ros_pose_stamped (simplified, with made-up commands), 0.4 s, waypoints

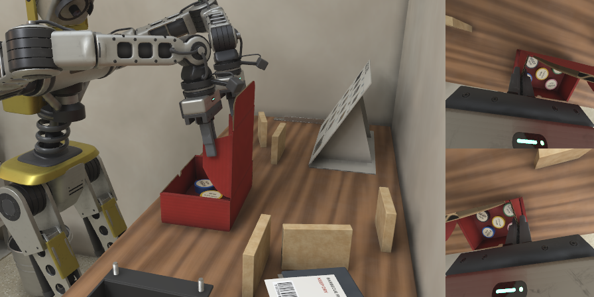R 533 -129 185, 19 3 -98, 14 -99 0, 2. L 503 93 185, 19 3 -98, 14 -99 0, 2. Base. Camera 913 -946 515, -37 86 -34, 92 40 0
right_pose: {position: {x: 0.5334, y: -0.1294, z: 0.1852}, orientation: {x: -0.993, y: -0.069, z: -0.098, w: 0.008}}
right_gripper: {position: 0.0022}
left_pose: {position: {x: 0.5030, y: 0.0931, z: 0.1849}, orientation: {x: -0.993, y: -0.068, z: -0.095, w: 0.007}}
left_gripper: {position: 0.0022}
base: {forward: 0.0000, left: 0.0000, turn_left: 0.000}

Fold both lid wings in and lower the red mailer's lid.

right_pose: {position: {x: 0.5196, y: -0.1251, z: 0.1756}, orientation: {x: -0.987, y: 0.017, z: -0.159, w: 0.005}}
right_gripper: {position: 0.0000}
left_pose: {position: {x: 0.4911, y: 0.0845, z: 0.1752}, orientation: {x: -0.976, y: -0.150, z: -0.160, w: 0.015}}
left_gripper: {position: 0.0000}
base: {forward: -0.0001, left: 0.0000, turn_left: 0.000}
